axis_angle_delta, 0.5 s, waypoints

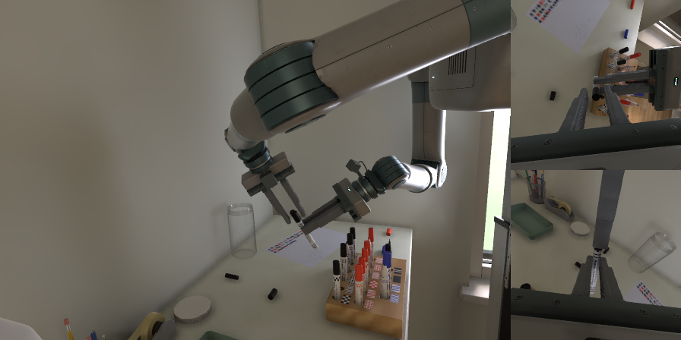R 449 -60 195, 84 0 -54, 13 -97 20, 15. L 478 -49 235, -43 -23 -87, -89 -3 45, 33. Base. Camera 476 742 530, 12 -97 -21, -99 -11 -8

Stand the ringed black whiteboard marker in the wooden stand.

right position: 0.0 -0.1 0.0; gripper: 0.9
left position: 0.0 0.0 0.0; gripper: 0.9
